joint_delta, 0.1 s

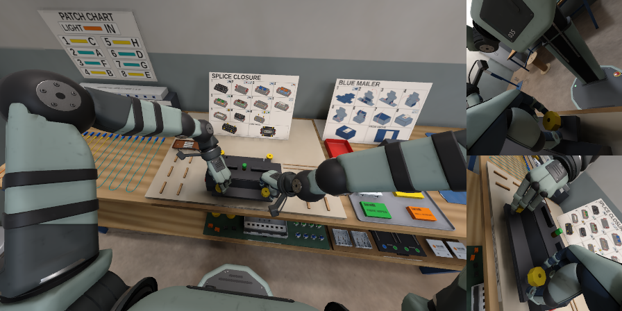R joints 149 19 32 139 19 16 -22, 398 -79 104, -1 0 -100, 84 54 -1, 20, tips 13 16 104, 13 62 105, 5 37 62, -9 34 56. L joints 134 16 27 102 -1 -60 -123, 402 83 103, 1 -1 -100, 75 66 0, 20, tips 12 -16 104, 13 -62 105, 6 -36 62, -8 -34 56. Torso joints 674. Base. Head 6 49. Camera 132 7 584, 65 7 -75, 10 -99 0

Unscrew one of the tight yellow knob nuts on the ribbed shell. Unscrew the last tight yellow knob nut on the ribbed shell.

R538354546513605517864499t500500500i500500500m500500500r500500500 L498393462440460390355501t500500500i500501500m500500500r500500499 B500500500
